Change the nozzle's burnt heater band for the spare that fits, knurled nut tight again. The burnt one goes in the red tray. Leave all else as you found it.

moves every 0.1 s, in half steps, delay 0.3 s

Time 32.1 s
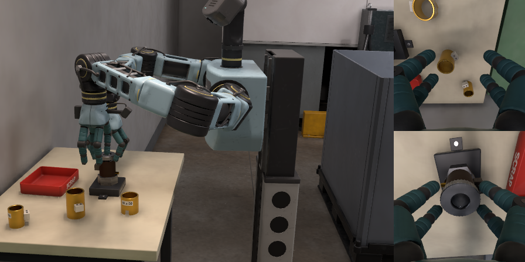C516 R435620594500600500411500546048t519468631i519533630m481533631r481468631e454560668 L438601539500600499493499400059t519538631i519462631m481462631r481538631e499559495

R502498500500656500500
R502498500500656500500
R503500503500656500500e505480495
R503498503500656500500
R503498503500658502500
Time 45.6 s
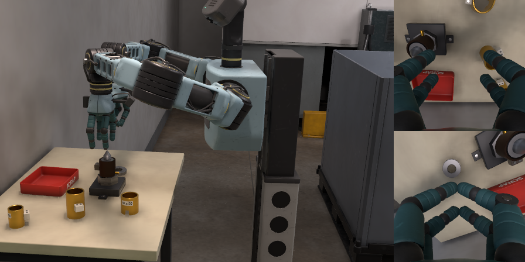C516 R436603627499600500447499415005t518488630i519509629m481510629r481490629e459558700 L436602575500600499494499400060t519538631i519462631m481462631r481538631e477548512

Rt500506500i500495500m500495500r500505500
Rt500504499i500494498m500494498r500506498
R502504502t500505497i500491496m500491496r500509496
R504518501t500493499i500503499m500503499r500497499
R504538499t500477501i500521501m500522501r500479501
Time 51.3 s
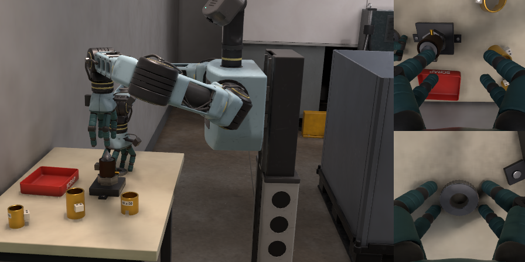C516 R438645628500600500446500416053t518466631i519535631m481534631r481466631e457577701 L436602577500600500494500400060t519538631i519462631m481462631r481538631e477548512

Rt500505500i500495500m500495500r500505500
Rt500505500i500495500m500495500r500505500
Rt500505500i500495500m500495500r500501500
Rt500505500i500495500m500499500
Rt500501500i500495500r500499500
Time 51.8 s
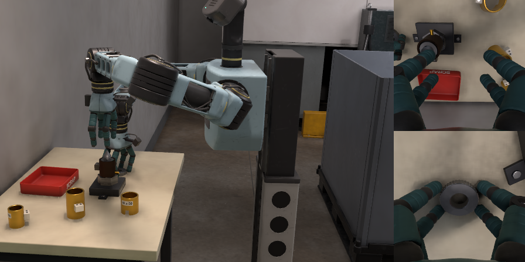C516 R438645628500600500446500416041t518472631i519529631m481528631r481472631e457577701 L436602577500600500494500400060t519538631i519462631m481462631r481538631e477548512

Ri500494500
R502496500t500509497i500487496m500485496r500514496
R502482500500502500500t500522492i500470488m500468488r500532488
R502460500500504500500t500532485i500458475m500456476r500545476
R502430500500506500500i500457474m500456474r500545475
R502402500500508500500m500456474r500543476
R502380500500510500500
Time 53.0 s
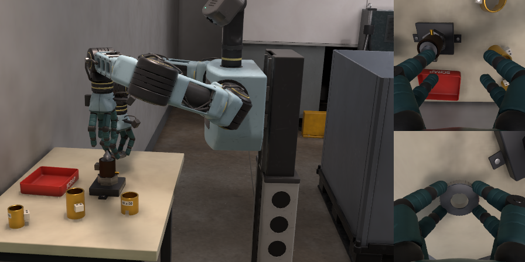C516 R438624628500600500441500419029t519478630i519523631m481525631r481475630e458567702 L436602577500600500494500400060t519538631i519462631m481462631r481538631e477548512

R499432584
R500458572500508500500
R500476547
hold
hold
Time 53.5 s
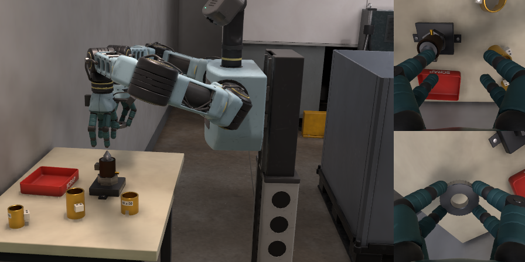C516 R437605639499600500434500425029t519478630i519523631m481525631r481475630e464561712 L436602577500600500494500400060t519538631i519462631m481462631r481538631e477548512

hold
hold
hold
L502500519
L501502539
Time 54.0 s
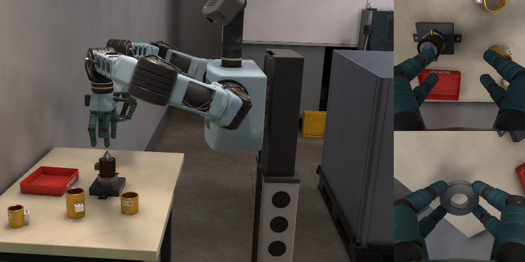C516 R437603643500600500433500426029t519478630i519523631m481525631r481475630e465561714 L436602577500600500494500400060t519538631i519462631m481462631r481538631e477548512

L499510567
L499522586
L499550584e453502563
L499578567
L501594541
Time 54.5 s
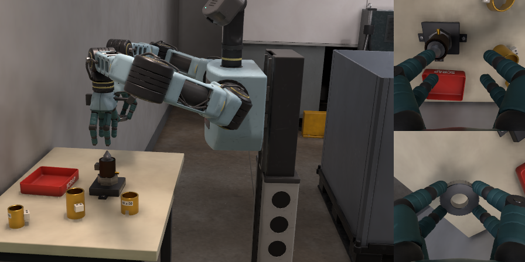C516 R437603644500600500433500426029t519478630i519523631m481525631r481475630e465561714 L435604587500600500494500400060t519538631i519462631m481462631r481538631e472548518

L502596519
L503582507
Rt499528487i501457473m501456474r501543475 L504564501
L504538499
hold
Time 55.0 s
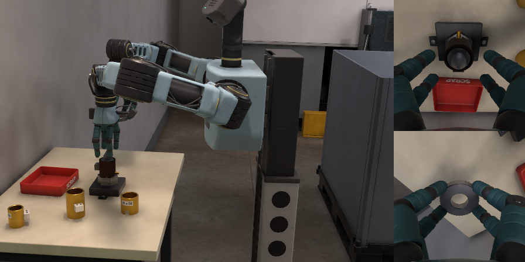C516 R437603644500600500433500426029t519478630i519523631m481525631r481475630e465561714 L435620594500600500494500400060t519538631i519462631m481462631r481538631e466552525

hold
L502502500
hold
hold
hold
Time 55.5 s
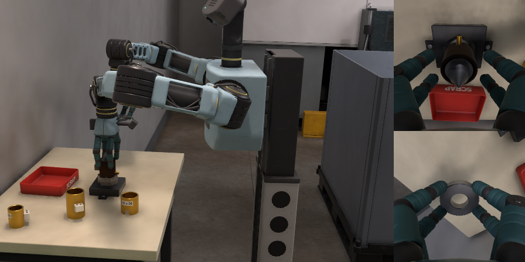C516 R437603644500600500433500426029t519478630i519523631m481525631r481475630e465561714 L435624594500600500494500400060t519538631i519462631m481462631r481538631e465554525

hold
L503498497
hold
Rt499527488i501457473m501456474r501543475
Ri501457473m501456474r501543475
Ri501457473m501456474r501543475
Ri501457473m501456474r501543475
Ri501457473m501456474r501543475
Ri501457473m501456474r501543475
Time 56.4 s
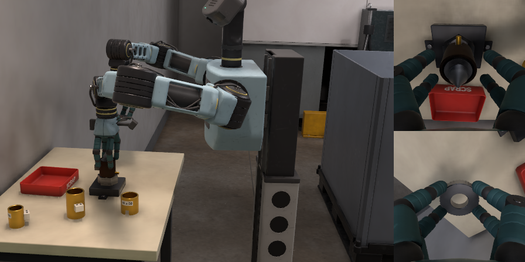C516 R437603644500600500433500426029t519478630i519523631m481525631r481475630e465561714 L435624593500600500494500400060t519538631i519462631m481462631r481538631e465554524

Ri501457473m501456474r501543475 L502500500t500495500i500505500m500505500r500495500
Ri501457473m501456474r501543475 L504502501
Ri501457473m501456474r502543475 Lt500495500i500505500m500505500r500495500
Ri501457473m502456474r502543475 L504502501t500495500i500505500m500505500r500495500
Ri502457473m502456474r502543475 Lt500495500i500505500m500505500r500495500
Ri502457473m502456474r502543475 Lt500495500i500505500m500505500r500495500
Ri502457473m502456474r502543475 Lt500495500i500505500m500505500r500495500
Ri502457473m502456474r502543475 Lt500495500i500505500m500505500r500495500
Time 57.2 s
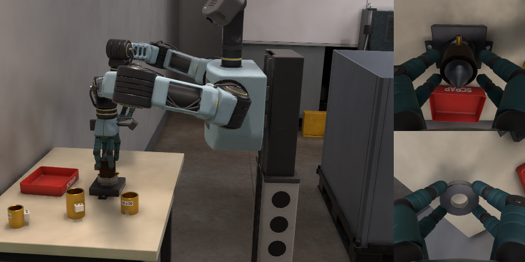C516 R437603644500600500433500426029t519478630i519523631m481525631r481475630e465561714 L435624593500600500494500400044t519530631i519470631m481469631r481531631e465554524

Ri502457473m502456474r502543475 Lt500495500i500505500m500505500r500495500
Ri502457473m502456474r502543475 Lt500495500i500505500m500505500r500495500
Ri502457473m502456474r502543475 L502490500t500495500i500505500m500499500r500501500
Ri502457473m502456473r502543475 L502474500t500499500i500501500m500501500r500499500e503484503
Ri502457473m502456473r502543475 L502452500t500488496i500519494m500520494r500480494
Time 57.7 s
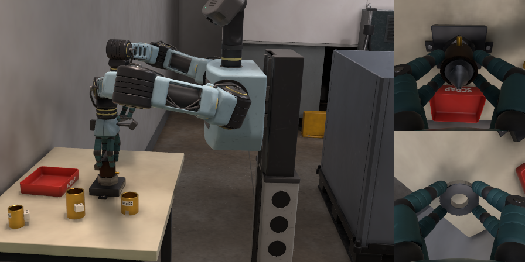C516 R437603644500600500433500426029t519478630i519523631m481525631r481475630e465561714 L435624594500600500494500400032t519523631i519475631m481474631r481526631e465554525

Ri502457473m502456473r502543475 L502430500t500479491i500532485m500535485r500466485
Ri502457473m502456474r502543475 L498406500t500476489i500536482m500538481r500463482
Ri502457473m502456474r502543475 L490388500t500479491i500532484m500535483r500466484
Ri502457473m502456474r502543475 L463392502t499479491i500533483m500537482r500464482e503464521
Ri502457473m502456474r502543475 L427418504t499477489i500537479m500540478r500460478e489478541
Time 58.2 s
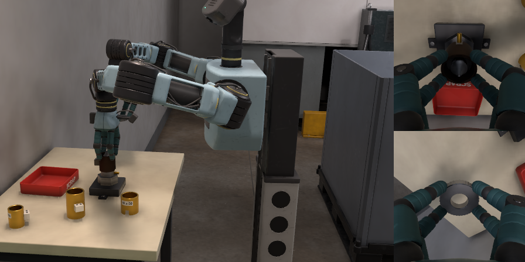C516 R437603644500600500433500426029t519478630i519523631m481525631r481475630e465561714 L435613594500600500494500400024t520519630i519479630m481476631r481523631e467550524

Ri502457473m502456474r502543475e500494498 L396460507t499474487i500540475m500544474r500457474e473496555
Ri502457473m502456474r502543475 L379502507t499473486i500542473m500545472r500455472e463516565
Ri502457473m502456474r502543475 L378538505e458534566
Ri502457473m502456474r502543475 L384570504t498474487i500541474e458546568
Rt498527489i502457473m502456474r502543475 L397588503
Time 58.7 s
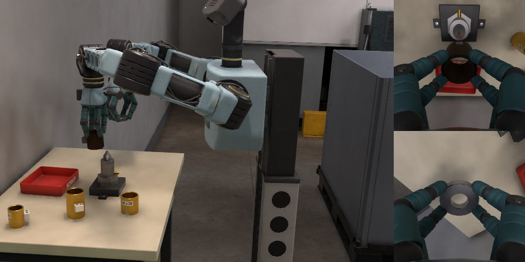C516 R437603644500600500433500426029t519478630i519523631m481525631r481475630e465560714 L421602594501600500494500400022t520518629i519480630m481476631r481523631e465547531

Ri502457473m502456474r502543475 L407598503
Ri502457473m502456474r502543475 L422594501
Ri502457473m502456474r502543475 L438580500
Ri502457473m502456474r502543475 L459558499
Ri502457473m502456474r502543475 L478534499
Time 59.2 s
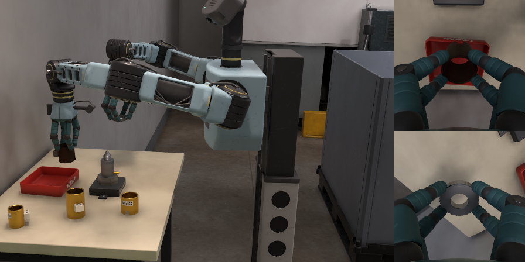C516 R437603644500600500433500426029t519477630i519523631m481525631r481475630e465560714 L400619595501600500494500400022t520518629i519480630m481476631r481523631e457557543

Ri502457473m502456474r502543475 L492516500
Ri502457473m502456474r502543475
Ri502457473m502456474r502543475
Ri502457473m502456474r502543475 L502500498
Ri502457473m502456473r502543475
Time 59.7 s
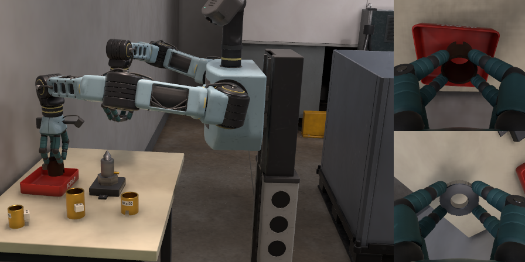C516 R437603644500600500433500426029t519477630i519523631m481525631r481475630e465560714 L395625595500600500494500400022t520518629i519480630m481476631r481523631e455562548

Ri502457473m502456473r502543475
Ri502457473m502456473r502543475 L502500498
Ri502457473m502456474r502543475 L502514498
Ri502457473m502456474r502543475 L502530498
Ri502457473m502456474r502543475 L502548498
Ri502457473m502456474r502543475 L502554498e496524507
Ri502457473m502456474r502543475 L504550499t498475488i501541474m501544472r501456472e496518509
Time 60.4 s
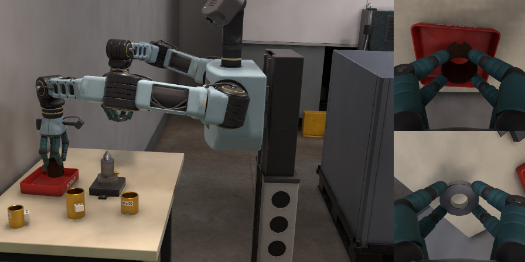C516 R437603644500600500433500426029t519477630i519523631m481525631r481475630e465560714 L395627595500600500494500400022t520518629i519480630m481476631r481523631e455563547

Ri502457473m502456474r502543475 L504536501i501541474m501544472r501456472e499516506
Ri502457473m502456474r502543475 L504522501i501541474m501544472r501456472e499512506
Ri502457473m502456474r502543475 Li501541474m501544472r501456472
Ri502457473m502456474r502543475 Li501541474m501544472r501456472
R500500500i502457473m502456474r502543475 Li501541474m501544472r501456472
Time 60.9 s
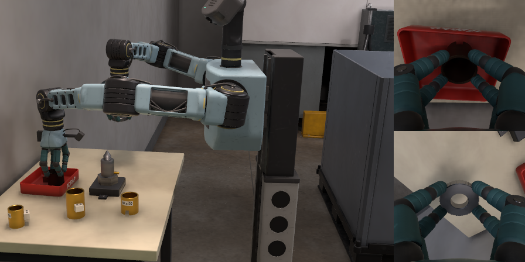C516 R437603644500600500433500426029t519477630i519523631m481525631r481475630e465560714 L395635595500600500494500400022t520518629i519480630m481476631r481523631e455566548

Ri502457473m502456474r502543475 Li501541474m501544472r501456472
Ri502457473m502456474r502543475 Li502541474m501544472r501456472
Ri502457473m502456474r502543475 L500500500500500500500i502541474m502544472r502456472
Ri502457473m502456474r502543475 Li502541474m502544472r502456472
Ri502457473m502456474r502543475 Li502541474m502544472r502456472
Ri502457473m502456474r502543475 L502500498i502541474m502544472r502456472
Ri502457473m502456474r502543475 Lt498475489i502541474m502544472r502456472
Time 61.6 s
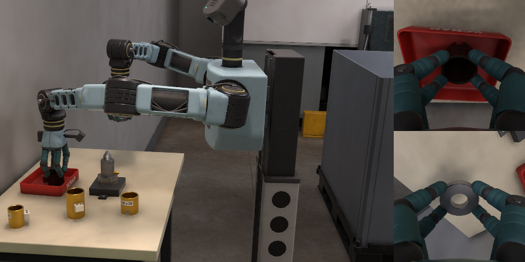C516 R437603644500600500433500426029t519477630i519523631m481525631r481475630e465560714 L395635595499600500494500400022t520518629i519480630m481477631r481523631e455566548

Ri502457473m502456474r502543475 Li502541474m502544472r502456472
Ri502457473m502456474r502543475 L502498498500500500500i502541474m502544471r502456471
Ri502457473m502456474r503543475 Lt498475488i502541474m502544471r502456471
Ri502457473m502456474r503543475 Li502541474m502544471r502456471
Ri502457473m502456474r503543475 Li502541474m502544471r502456471
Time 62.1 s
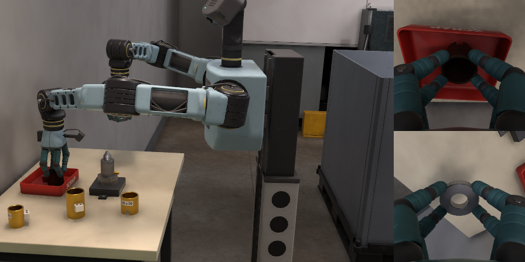C516 R437603644500600500433500426029t519477630i519523631m481525631r481475630e465560714 L395635595499600500494500400022t520518629i519480630m481477631r481523631e455566548

Ri502457473m502456474r503543475 Lt499479491i502536480m502540478r502460478
Ri502457473m502456474r503543475 L504502499t499491497i501517494m501518494r501481494
Ri502457473m502456474r503543475 L504508499t500501500i500499500m500499500r500501500
Ri502457473m502456474r503543475 Lt500503500i500497500m500497500r500503500
Ri502457473m502456474r503543475 L504508499500500498500t500504500i500496500m500496500r500504500
Ri502457473m503456474r503543475 Lt499516501i500485500m500486500r500514500
Ri502457473m503456474r503543475 Lt499520501i500482500m500484500r500516500
Ri502457472m503456473r503543475 Lt499514501i500487501m500489500r500510500
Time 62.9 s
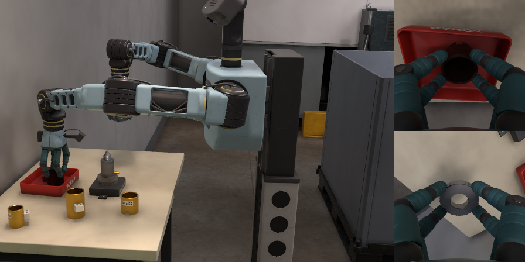C516 R437603644500600500433500426029t519477630i519523631m481525631r481475630e465560714 L395635595499600500494500400029t520522630i519476630m481473631r481527631e455566548

Ri502457472m503456473r503543475 Lt499505500i500495500m500497500r500503500
Ri502457473m503456474r503543475 Lr500499500
Ri502457473m503456474r503543475 Lm500502500
Ri503457473m503456474r503543475 Lt500499500
Ri503457473m503456473r503543475 L502498498r500499500
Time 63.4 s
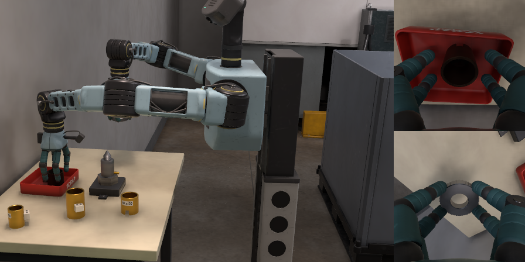C516 R437603644500600500433500426029t519477630i519523630m481525631r481475630e465560714 L395636595500600500494500400061t519539631i519462631m481460631r481540631e455567548

Ri503457473m503456473r503543475 L502480498
Ri503457473m503456473r503543475 L502458498
Ri503457473m503456473r503543475 L502424498
Ri503457473m503456473r503543475 L504396499
Ri503457473m503456473r503543475 L517380489498494500500e513442489
Ri503457473m503456473r503543475 L536380477498484498500
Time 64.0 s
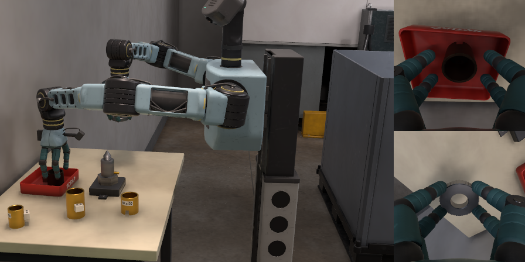C516 R437603644500600500433500426029t519477630i519523630m481525631r481475630e465560714 L395631595500600500494500400060t519538631i519462631m481462631r481538631e455565547

Ri503457473m503456473r503543475 L562406461498470498500
Ri503457473m503456473r503543475 L581440449500460498500
Ri503457473m503456473r503543475 L596470440500452498500
Rt499527489i503457473m503456473r503543475 L601486437500450498500e549474400
Ri503457473m503456473r503543475 L603494435500448498500
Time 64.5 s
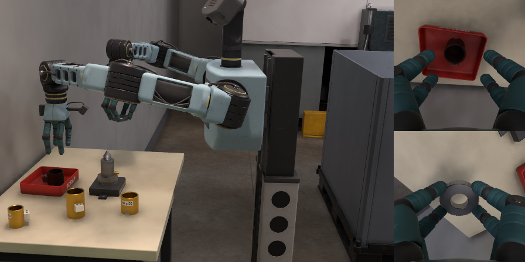C516 R437603644500600500433500426029t519477630i519523630m481525631r481475630e465560714 L402612591500600500506500400060t519538631i519462631m481462631r481538631e459554539

Ri503457473m503456473r503543475 L605498436498448498500
Ri503457473m503456473r503543475 L605500436498448498500
Ri503457473m503456473r503543475 L605502436499448496500
Ri503457473m503456473r503543475 L605500436501448496500e570502419
Ri503457473m503456473r503543475 L605500436501448496500e575504423
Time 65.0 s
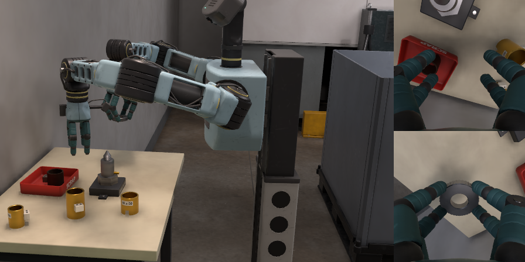C516 R437603644500600500433500426029t519477630i519523630m481525631r481475630e465560714 L421610579499600500538500408060t519538631i519462631m481462631r481538631e470550520

R502498500i503457472m503456473r503543474 L605500436500448498500
Ri503457472m503456473r503543474 L603504437498448498500
Ri503457472m503456473r503543474 L598512440498448498500
Ri503457473m503456473r503543475 L590526447498448498500
Ri503457473m503456473r503543475 L576544454500448498500
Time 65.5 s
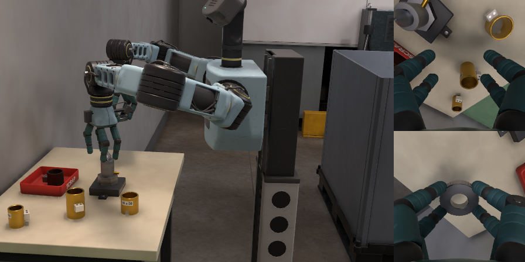C516 R437603644500600500433500426029t519477630i519523630m481525631r481475630e465560714 L440610567499600500567501426060t519538631i519462631m481462631r481538631e485551504

Ri503457472m503456473r503543474 L564562463500450498500
Ri503457472m503456473r503543474 L547566474500456498500
Ri503457472m503456473r503543474 L533562483498464498500
Ri503457472m503456473r503543474 L521542490498476498500
Ri503457472m503456473r503543474 L513524495
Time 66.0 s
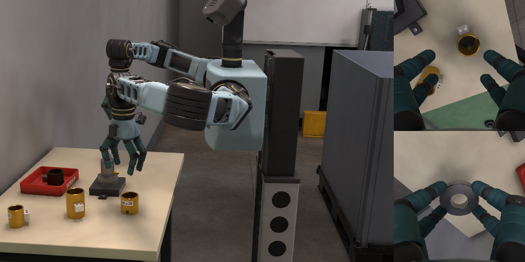C516 R437603644500600500433500426029t519477630i519523630m481525631r481475630e465560714 L454618558500600500588501452060t519538631i519462631m481462631r481538631e498560495

Ri503457472m503456473r503543474
Ri503457472m503456473r503543474
Ri503457472m503456473r503543474
Ri503457472m503456473r503543474
Ri503457472m503456473r503543474 L502500502
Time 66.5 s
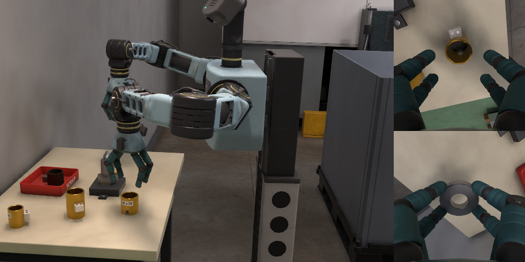C516 R437603644500600500433500426029t519477630i519523630m481525631r481475630e465560714 L456623556501600500592499461060t519538631i519462631m481462631r481538631e499562494

Ri503457472m503456473r503543474 L502512502
Ri503457472m503456473r503543474 L501530504502502502500
Ri503457472m503456473r503543474 L501550504e491504504
Ri503457472m503456473r503543474 L501562504
Ri503457472m503456473r503543474 L503562503
Ri503457472m503456473r503543474 L503552503
Ri503457472m503456473r503543474 L503536503
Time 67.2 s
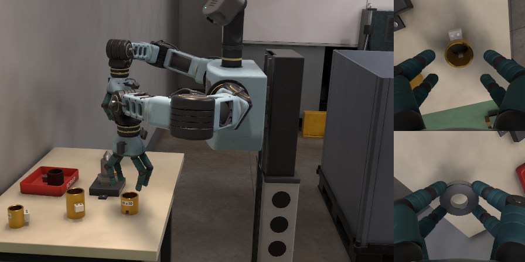C516 R437603644500600500433500426029t519477630i519523630m481525631r481475630e465560714 L456628557500600500592500461060t519538631i519462631m481462631r481538631e498563494

Ri503457472m503456473r503543474
Ri503457472m503456473r503543474
Ri503457472m503456473r503543474
Ri503457472m503456473r503543474
Ri503457472m503456473r503543474
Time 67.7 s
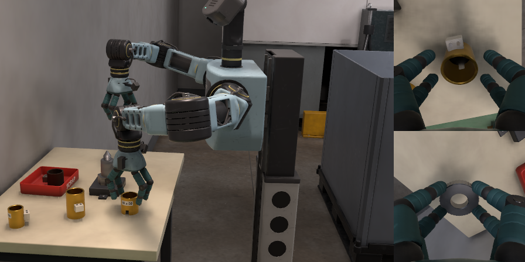C516 R437603644500600500433500426029t519477630i519523630m481525631r481475630e465560714 L456637557500600500592500461060t519538631i519462631m481462631r481538631e497564494

Ri503457472m503456473r503543474 Lt500496500i500504500m500504500r500496500
Ri503457472m503456473r503543474 Lt500495500i500505500m500505500r500495500
Ri503457472m503456473r503543474 Lt500495500i500505500m500505500r500495500
Ri503457472m503456473r503543474 Lt500495500i500505500m500505500r500495500
Ri503457472m503456473r503543474 Lt500495500i500505500m500505500r500495500
Ri503457472m503456473r503543474 Lt500495500i500505500m500505500r500495500
Ri503457472m503456473r503543474 Lt500495500i500505500m500505500r500495500
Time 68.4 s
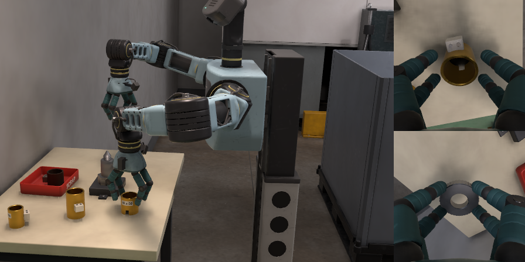C516 R437603644500600500433500426029t519477630i519523630m481525631r481475630e465560714 L456637557500600500592500461051t519533631i519466631m481466631r481534631e497564494

Ri503457472m503456473r503543474 Lt500495500i500505500m500505500r500495500
Ri503457472m503456473r503543474 Lt500495500i500505500m500505500r500495500
Ri503457472m503456473r503543474 Lt500495500i500505500m500505500r500495500
Rt499527490i503457473m503456473r503543475 Lt500498500i500505500m500505500r500495500
Ri503457473m503456473r503543475 Lt500497499m500504499r500495499
